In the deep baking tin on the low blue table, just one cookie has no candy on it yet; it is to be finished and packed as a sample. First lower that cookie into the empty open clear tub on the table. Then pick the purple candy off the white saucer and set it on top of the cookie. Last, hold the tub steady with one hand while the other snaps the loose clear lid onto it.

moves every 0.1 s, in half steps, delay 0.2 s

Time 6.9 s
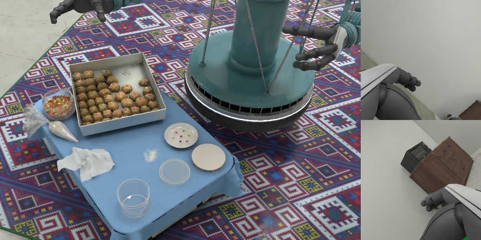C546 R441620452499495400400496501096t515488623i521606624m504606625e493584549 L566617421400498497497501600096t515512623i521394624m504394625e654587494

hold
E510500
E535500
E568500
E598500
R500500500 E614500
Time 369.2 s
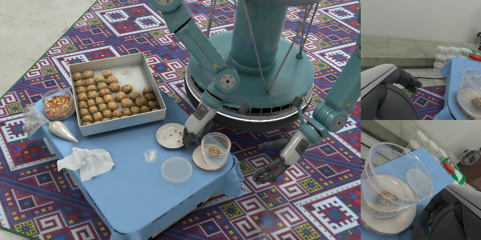C546 R517713430498600502420500440002t517534606i518559608m506543575e497611470 L560705408427565519525500597095t515508624i521398625m504398626e625613446

R502506499
R502506499
hold
hold
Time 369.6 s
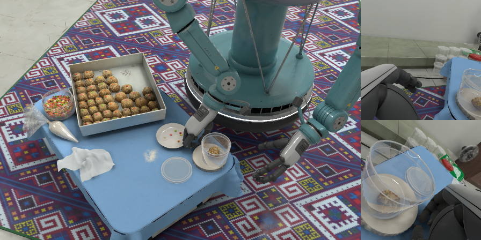C546 R517714429498600502419500441002t517534606i518559608m506543575e499611470 L561705408427565519525500597095t515508624i521398625m504398626e625613446

hold
R498506501
R498510501
hold
hold
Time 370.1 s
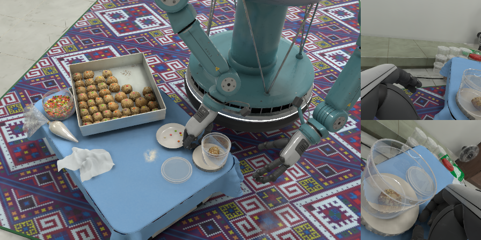C546 R517715430498600502419500441002t517534606i518559608m506543575e500611470 L561705408427565519525500597095t515508624i521398625m504398626e625613446

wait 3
R500502500
R499504498
hold
R500502500
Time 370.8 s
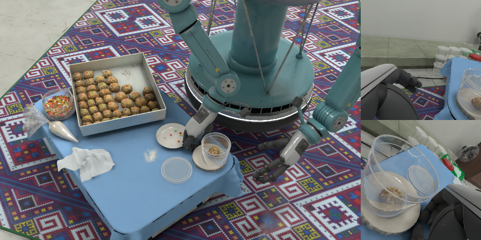C546 R517715429498600502419500441002t517534606i518559607m506543575e501611470 L560705408427565519525500597095t515508624i521398625m504398626e625613446

hold
Ri500501501
hold
hold
Rt500505500i500496501
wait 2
Ri500495500
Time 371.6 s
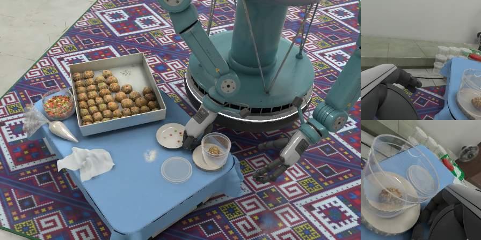C546 R517715429498600502419499441000t517537606i518557608m506543575e501611470 L560705408427565519525500597095t515508624i521398625m504398626e625613446

Rt500501500
Rt500501500i500495500
Rt500500499i500499499m500500499
Rm500500497
